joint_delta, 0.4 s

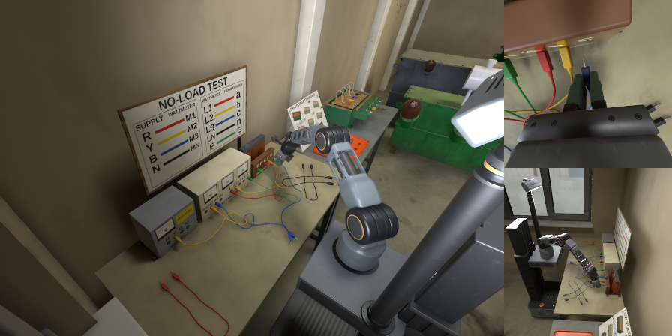R joints 37 59 68 21 37 -51, 593 -344 58, 37 0 -93, -1 -100 0, 11. Torso joints 509. Base. Camera 67 616 872, 47 -63 -62, -79 -61 2

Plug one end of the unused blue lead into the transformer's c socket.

R500516465491518511489 B500500500
